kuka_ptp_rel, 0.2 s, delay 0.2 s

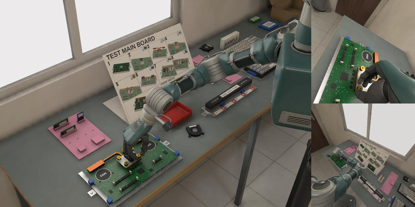R joints 50 17 -70 95 38 -70 29, 510 114 857, -7 -5 -100, 75 66 -9, 11, tips 18 35 124, 24 61 125, 6 61 125, -10 40 63, -21 39 57. Torso joints 731. Base. Camera 188 949 1802, 23 -75 -63, -96 -29 0

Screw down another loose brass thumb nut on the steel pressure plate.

PTP_REL {A1 2.86, A2 -0.64, A3 0.08, A4 -7.72, A5 15.20, A6 0.62, A7 -25.56}
GRIP(17.8)
SET_thumb({thumb_x 1.7, thumb_y 3.3, thumb_z -0.3})
SET_ring({ring_x -0.1, ring_y 0.5, ring_z 1.0})
